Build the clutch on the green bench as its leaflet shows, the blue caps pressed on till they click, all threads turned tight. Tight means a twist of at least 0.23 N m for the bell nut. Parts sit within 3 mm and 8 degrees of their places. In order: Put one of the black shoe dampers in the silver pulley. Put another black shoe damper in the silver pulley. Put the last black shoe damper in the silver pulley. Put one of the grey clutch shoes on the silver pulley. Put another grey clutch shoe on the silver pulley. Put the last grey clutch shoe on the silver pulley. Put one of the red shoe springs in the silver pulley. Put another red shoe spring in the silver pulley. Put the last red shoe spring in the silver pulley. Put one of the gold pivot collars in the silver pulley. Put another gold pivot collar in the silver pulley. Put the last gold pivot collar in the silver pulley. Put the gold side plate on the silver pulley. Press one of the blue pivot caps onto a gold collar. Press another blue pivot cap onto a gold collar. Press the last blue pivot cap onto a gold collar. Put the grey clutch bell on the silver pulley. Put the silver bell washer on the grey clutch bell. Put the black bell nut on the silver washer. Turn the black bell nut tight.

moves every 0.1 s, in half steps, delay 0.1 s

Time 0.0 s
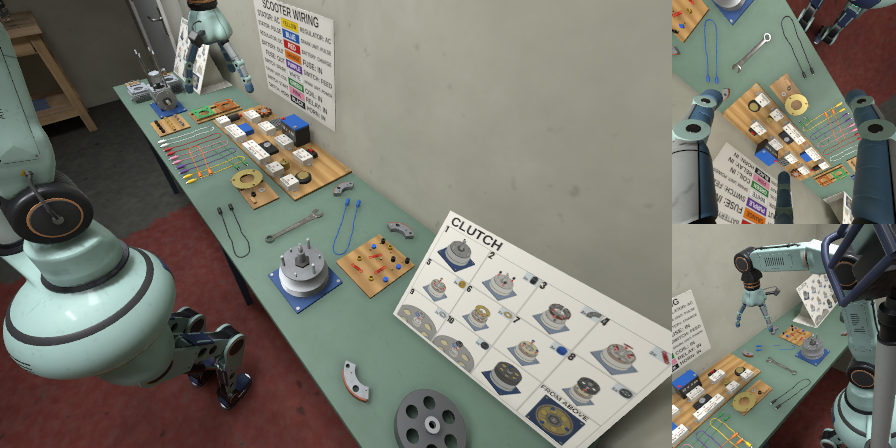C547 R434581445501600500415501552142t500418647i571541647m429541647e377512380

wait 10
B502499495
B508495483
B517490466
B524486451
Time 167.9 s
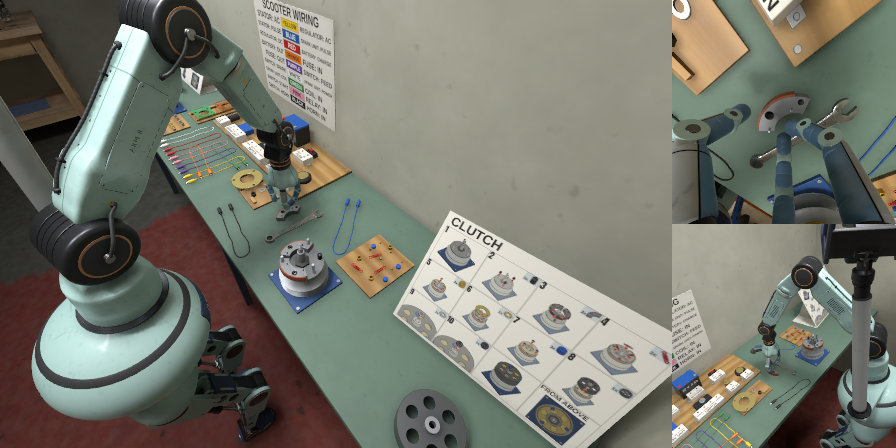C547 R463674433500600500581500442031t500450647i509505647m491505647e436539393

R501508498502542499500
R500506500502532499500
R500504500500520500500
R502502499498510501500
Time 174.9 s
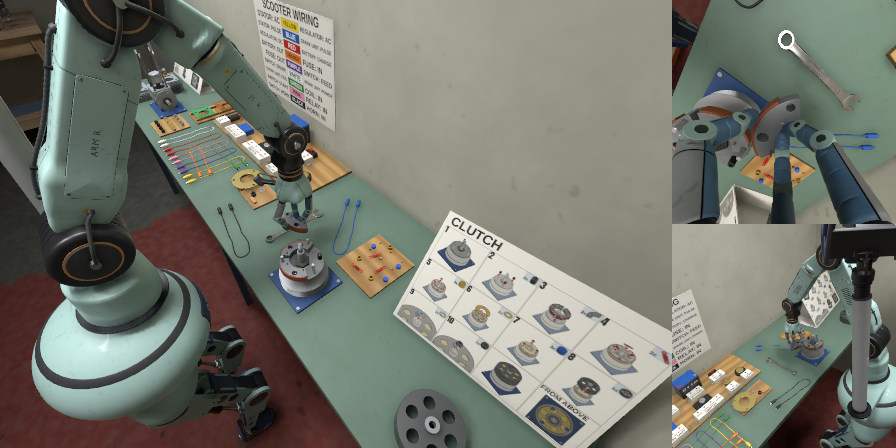C547 R476655399500600501564499577018t500460646i505500648m495500648e433522367

R508482477498464501500
R508482477500464500500
R508482477500464500500
R508480477500466500500
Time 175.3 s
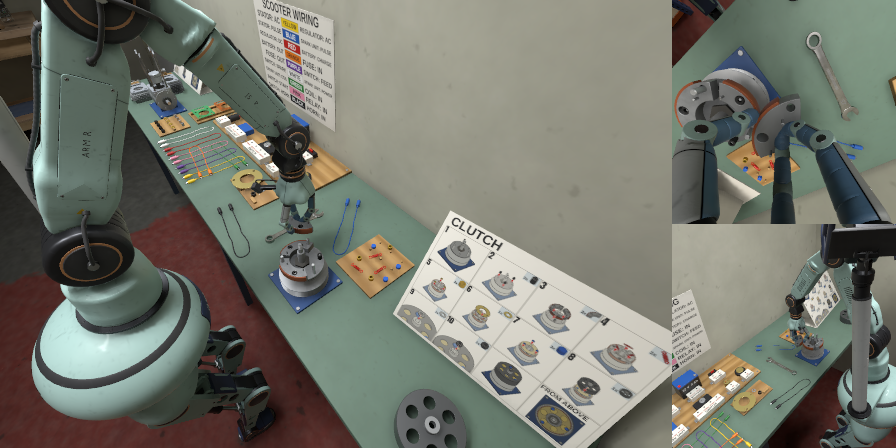C547 R477651393500600501540499592018t500460646i505500648m495500648e431520363

R510480476500466500500
R510480476500464500500
R508482477498464501500
R508482477498464499500
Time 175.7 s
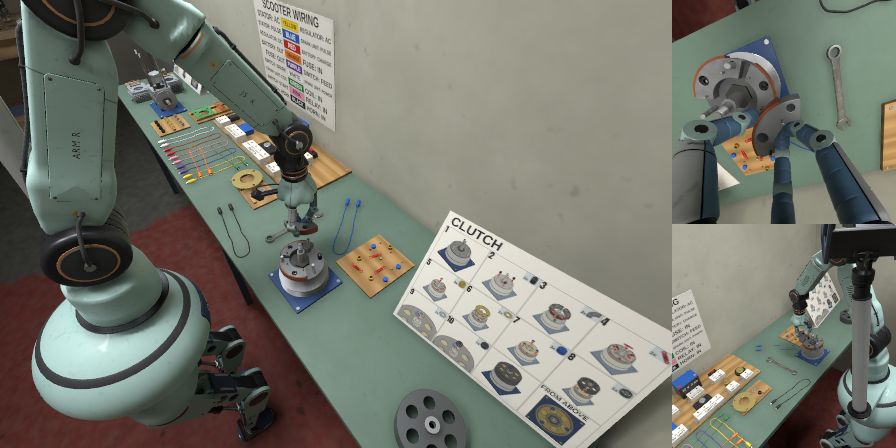C547 R479647388500600500514500599018t500460646i505500648m495500648e429518360

R510482476499466498500
R508480477500464500500
R508482477500464500500
R508484477500464500500
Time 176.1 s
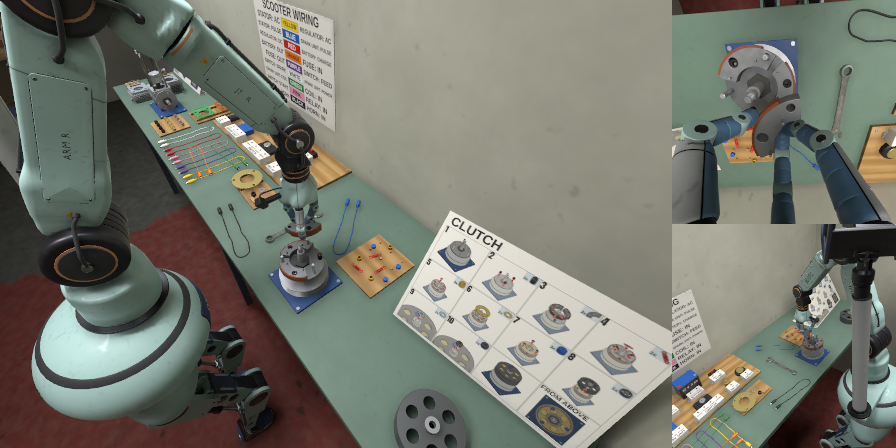C547 R481643383500600501486499599018t500460646i505500648m495500648e427517357

R508484477498464501500
R508486479498464501500
R507490481500464500500
R507492481500466500500
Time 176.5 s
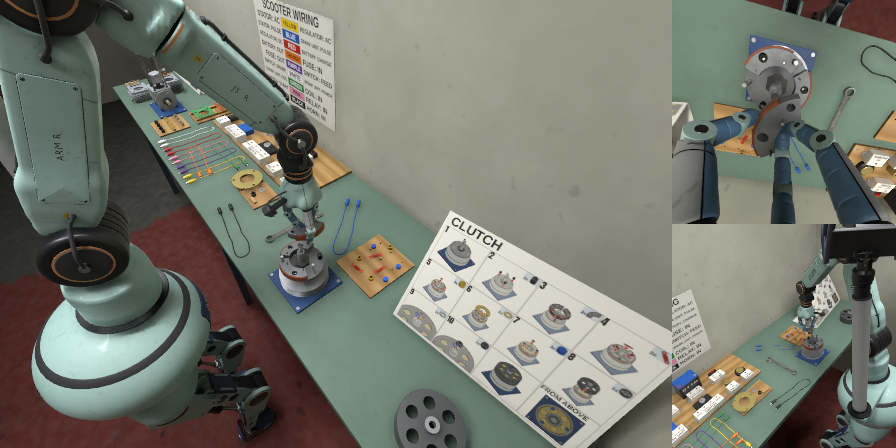C547 R483640378500600500459499591018t500460646i505500648m495500648e426516354

R506494484499466498500
R506496484499464498500
R504500486500464500500
R505502488500466500500
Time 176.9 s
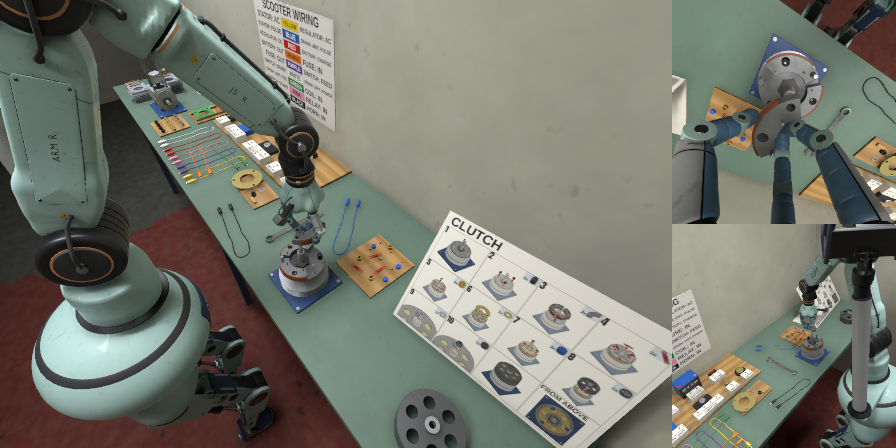C547 R484640375500600500436500577018t500460646i505500648m495500648e426516353

R505504488499466498500
R505506488499464498500
R503508489500464500500
R504512491500464500500
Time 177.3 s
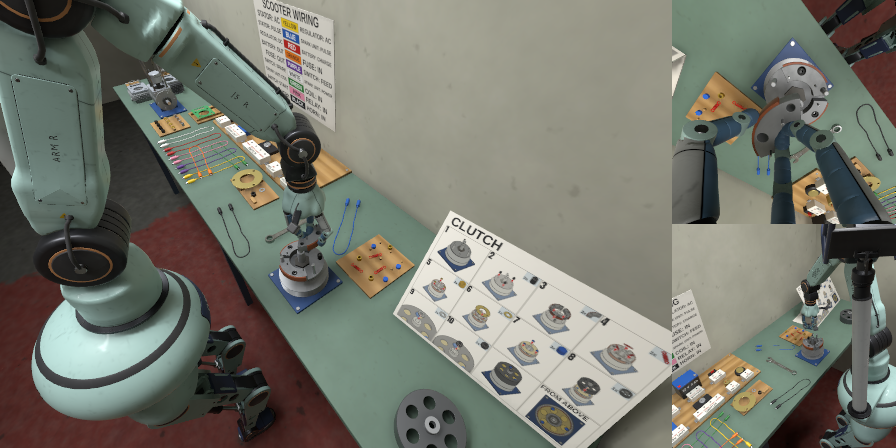C547 R485641372500600500418500557018t500460646i505500648m495500648e427516353

R502514493500464500500
R502516493500464500500
R502518493499466498500
R501520496499466498500
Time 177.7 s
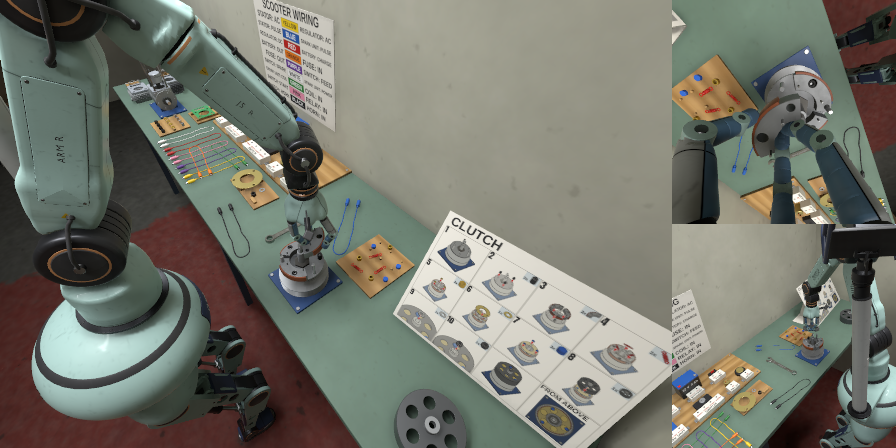C547 R486645371500600500406500533018t500460646i505500648m495500648e430517354

R499522498500468500500
R500518500500474500500
R500514500500480500500
R499512498499486498500
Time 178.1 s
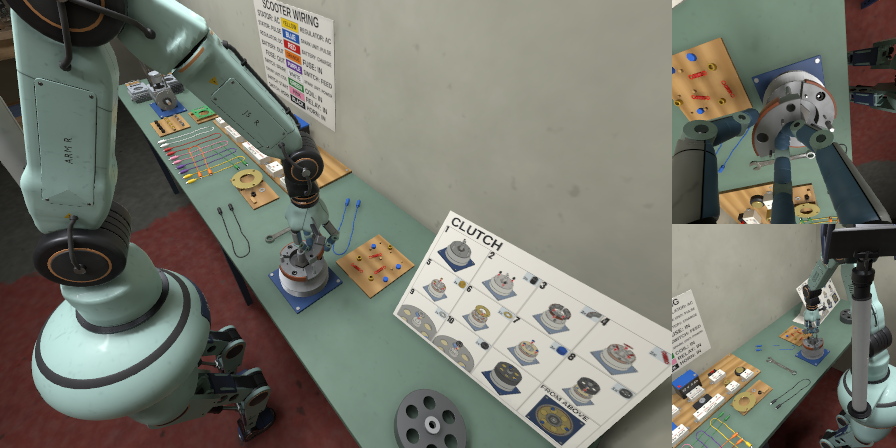C547 R485650370500600500401500512018t500460646i505500648m495500648e433519355

R499508498
R500504500500498500500
hold
hold
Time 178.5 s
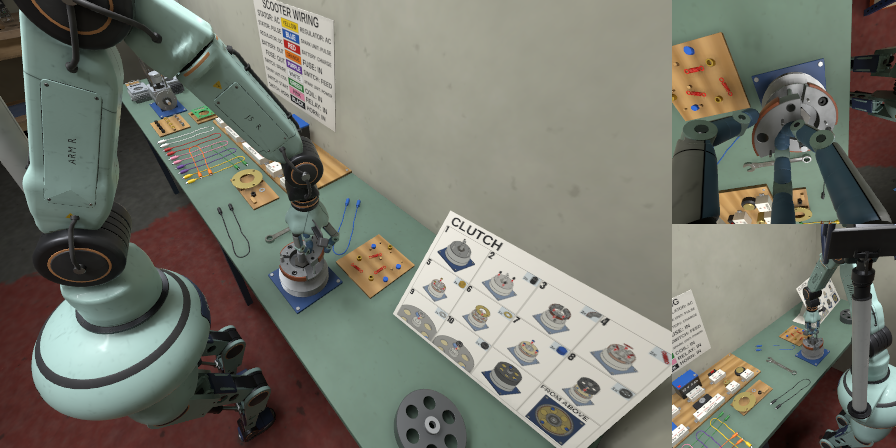C547 R485651370500600500400500509018t500460646i505500648m495500648e434519355

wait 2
R500500500
R500504500501500502500
R498506501
R498508501
R500508500
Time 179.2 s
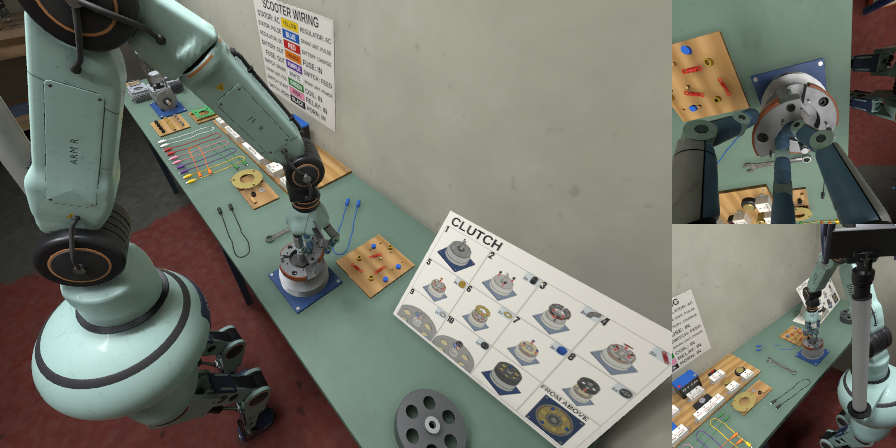C547 R485652370499600500400499509018t500460646i505500648m495500648e436520356

R500508500
R500508500
R500510500
R500510500
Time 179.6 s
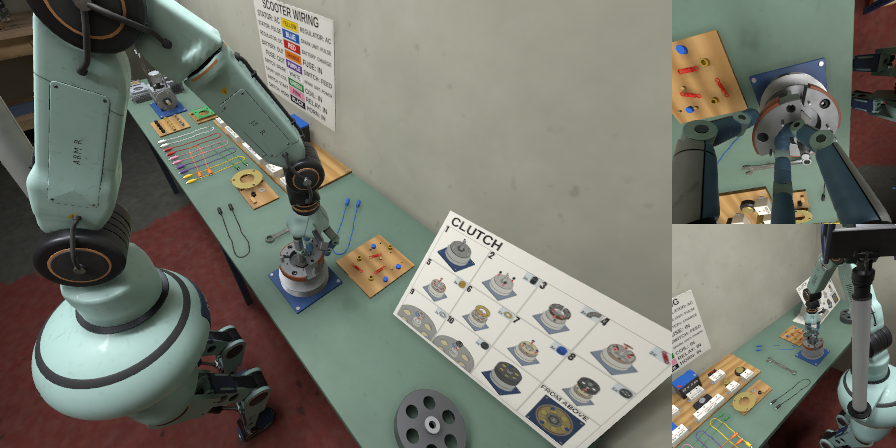C547 R485654370499600500400499510018t500460646i505500648m495500648e437521356

R500508500
R500508500
R500510500
R500508500
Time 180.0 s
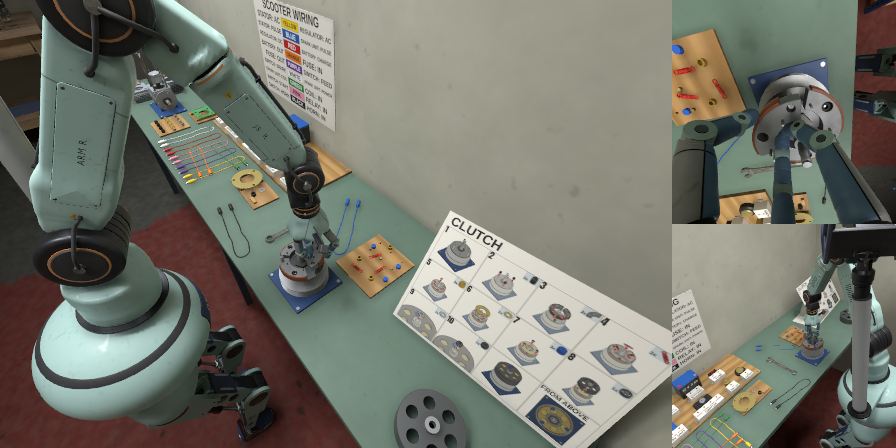C547 R485657370499600500400499510018t500460646i505500648m495500648e439522357

R500504500
R500502500
R500502500
R500502500
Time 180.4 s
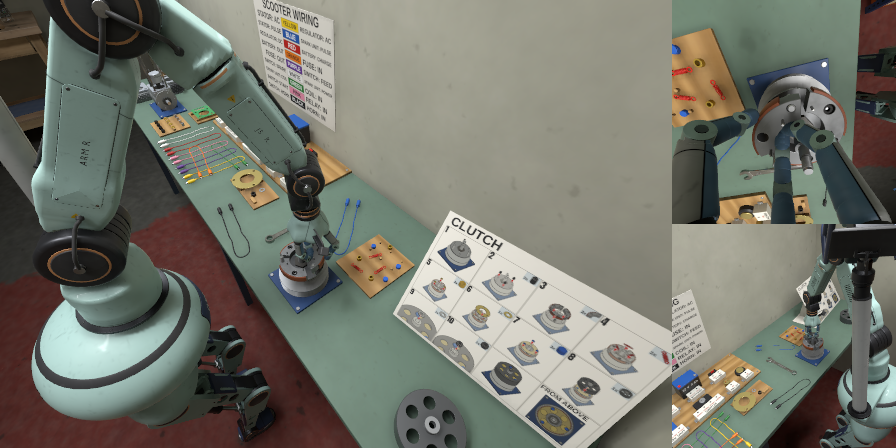C547 R485658370499600500400499509018t500460646i505500648m495500648e440523357

R500502500
R500504500
R500508500
R500508500
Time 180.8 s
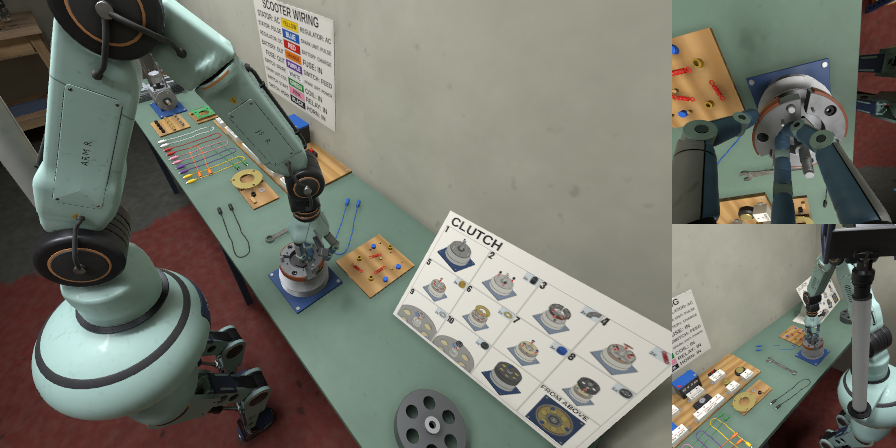C547 R485659370499600500400499509018t500460646i505500648m495500648e441523357

R500508500
R500508500
R500508500
R500506500
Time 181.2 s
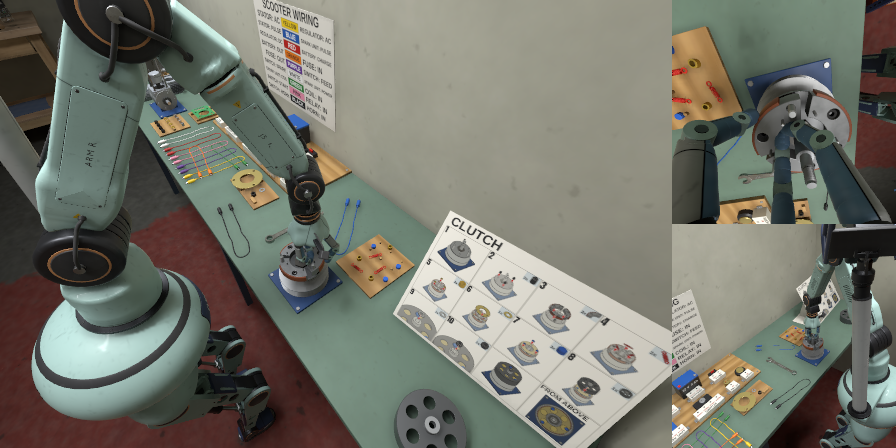C547 R485661370499600500400499509018t500460646i505500648m495500648e442524358

hold
hold
R498504501t500490500i502504500m498504500
Rt500489501
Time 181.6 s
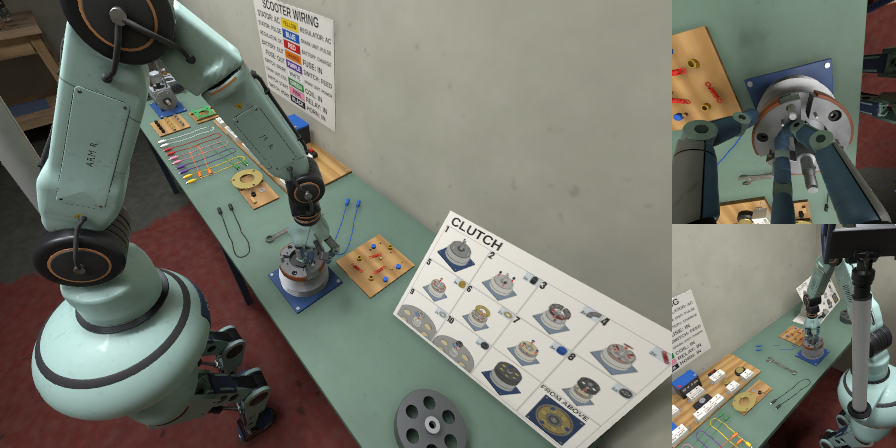C547 R485662370499600500400499510018t500460646i505500647m495500648e443524358

Rt500489501
Rt500492500i501506500m498504500
Rt500499499i500506500
R498500501t500502499i500506500m498504500
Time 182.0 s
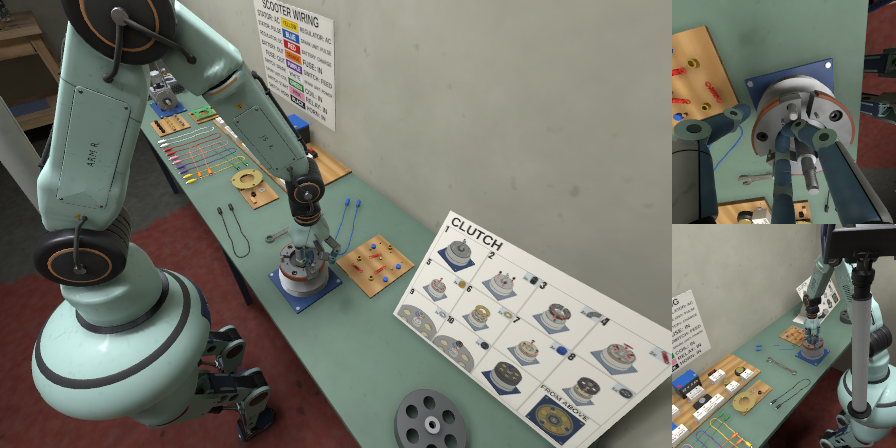C547 R485662370499600500400499509029t500447647i506501646m492503647e443524358

Ri500507500m499505500
Rt500502500i501506501m500506500
Ri503506502m501506500
Ri507503503m501506500
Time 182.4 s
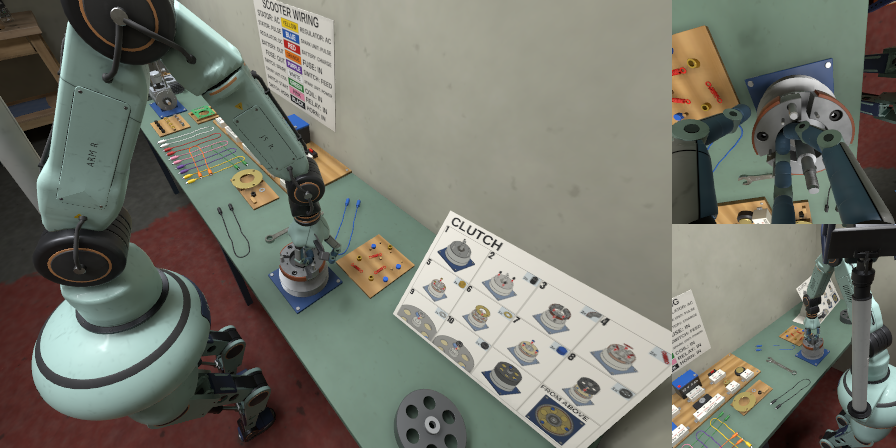C547 R485662370499600500400499509030t500450646i505507645m490505646e443524358

Ri508500503m502505500
hold
Ri502498501m501500500
Ri499500500m500500501
Rt500499500i499502500m499501500
Ri501503500m497502500
Rt500502500
Rt500505500
Rt500508500
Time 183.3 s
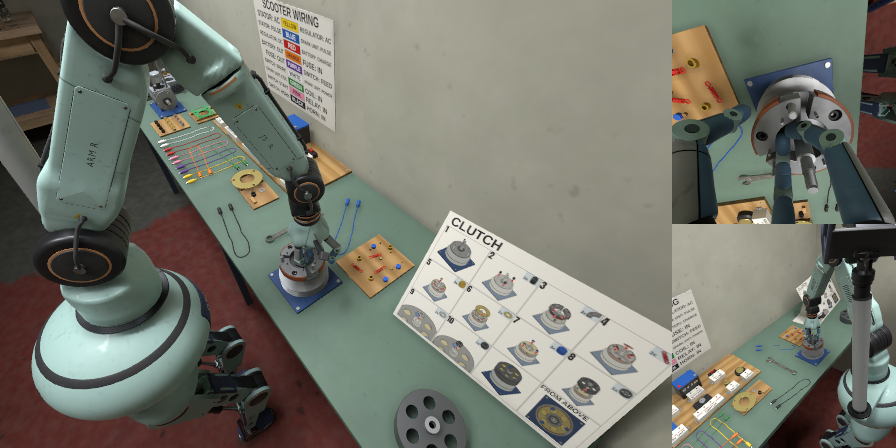C547 R485662370499600500400499509031t500451646i506507645m489504645e443524358

Rt500509500i502502501m499503501
R500500500t500510500
R500492500t500509500i503502501
R500482500t500509499m499503501
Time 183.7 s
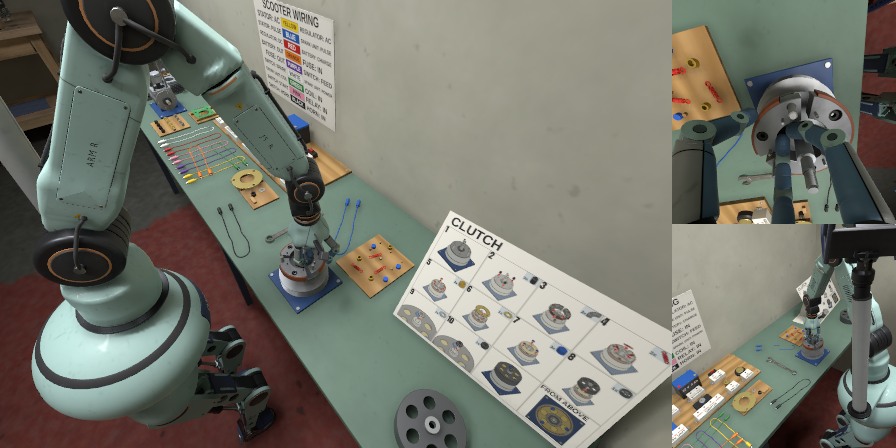C547 R485662370499600500400499509026t500460647i507508645m489505646e442524358

R498466501t500509499i501500500m498502501
R498456501t500508499i499500500m499500500
R500462500t500503500i505502500m495502500
R500476500t500499501i517508501m485508500
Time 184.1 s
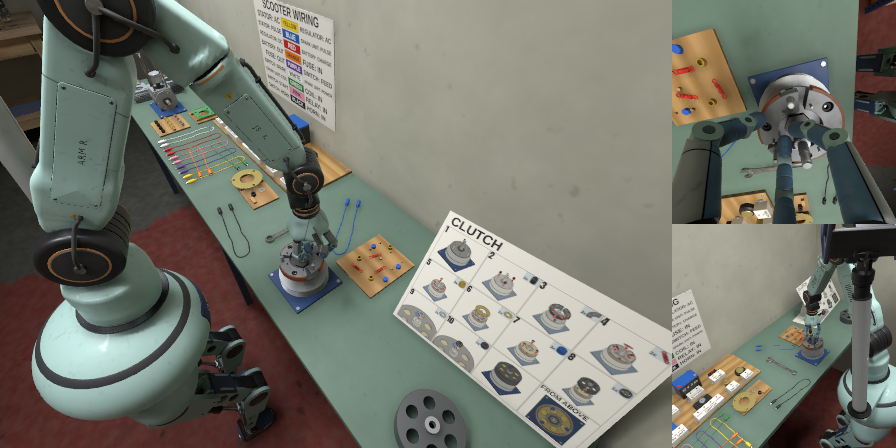C547 R485654370499600500400499509022t500469646i509509646m488508646e436520356

R500488500t500498501i519508501m484509500
Ri515506501
Rt500499500
hold
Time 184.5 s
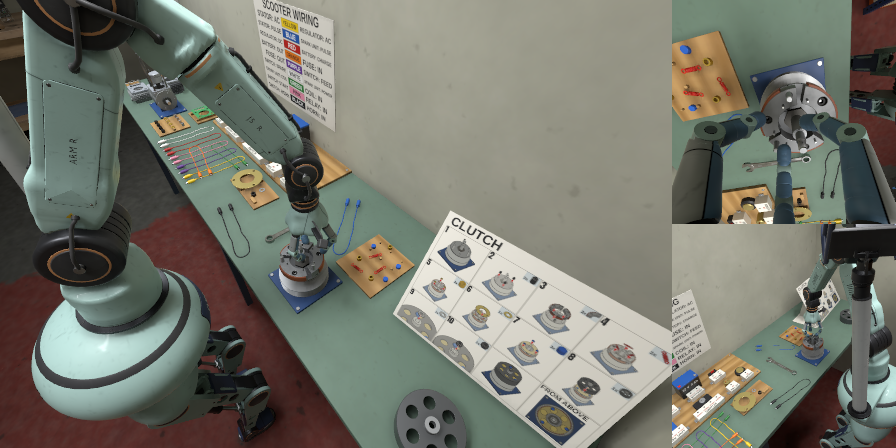C547 R485652370499600500400499509047t500468647i527516647m473516646e435520355

Rt500499500
Rt500492502i507503502m494504502
Rt500480504i520511504m480511504
Rt500461502i532518502m466519502
Rt500462499i534519499m465520499
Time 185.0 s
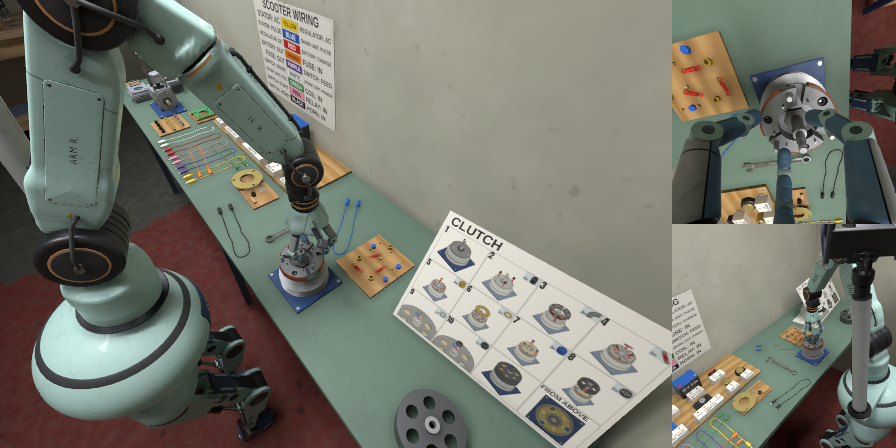C547 R485652370499600500400499509075t500454650i539523650m461523650e435520355

Rt500470496i526515496m474515496
Rt500486496
Rt500494498m495503498
hold
